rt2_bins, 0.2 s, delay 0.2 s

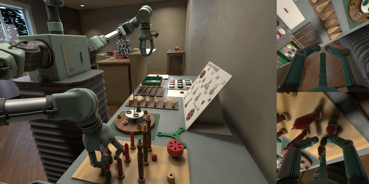R 408 -310 32, 11 27 -96, -98 -14 -15, 27, tips 0 -22 146, 19 11 146, -18 11 147. L 423 295 322, 0 0 -100, -1 -100 0, 14, tips 0 15 147, 13 -8 147, -13 -8 147. Base. Camera 614 -660 401, -24 91 -33, 97 24 -4

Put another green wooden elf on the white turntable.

0 128 128 128 128 128 128 226 128 129 128 127 127 128 129 127 128 128 128 128 128 128 128 229 128 128 128 128 128 128 128 128 128 128 128 128
